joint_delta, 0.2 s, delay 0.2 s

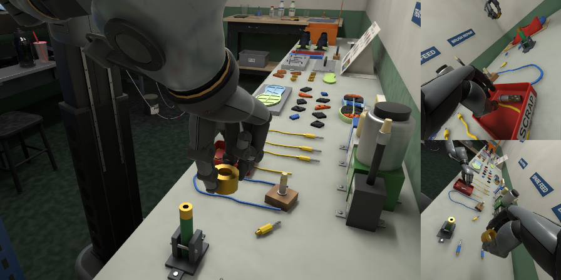R joints 72 39 -39 33 98 -95 -84, 687 -276 275, -1 -1 -100, -2 100 -1, 26, tips 17 26 123, 25 68 125, 6 69 124, -14 43 56. L joints -27 31 -34 116 -21 -16 35, 416 122 56, 39 -18 -90, -82 38 -43, 17, tips 16 -29 123, 25 -67 125, 6 -58 123, -13 -42 58. Torso joints 808. Base. Camera 881 -530 487, -57 68 -46, 76 65 0

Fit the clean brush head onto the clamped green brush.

R513487498467496497485486t505534486i499482494m500483493r500500500 L536586479596544393538515t501506501i501496500m500488501r500501507
